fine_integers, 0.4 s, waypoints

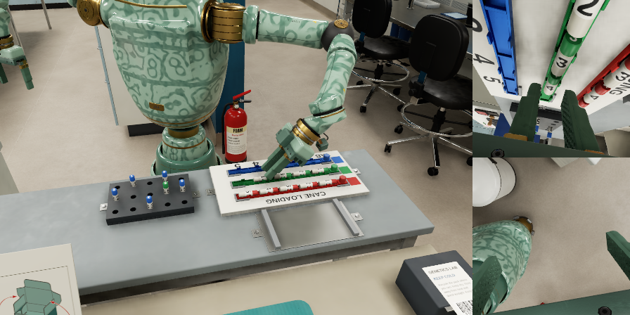R 319 -431 966, 0 0 -100, 0 -100 0, 110. L 363 475 896, 37 -54 -75, 82 58 -1, 23. Base. Camera 1077 692 1457, -75 -32 -57, -39 92 0
31941,-43053,96586,31379,-60,24,11000,36256,47543,89608,11376,21970,-4331,2313,0,0,0

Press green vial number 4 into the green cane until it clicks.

32012,-43049,96637,31381,-60,31,11000,36256,47543,89408,11438,21936,-4206,0,-3,4,0
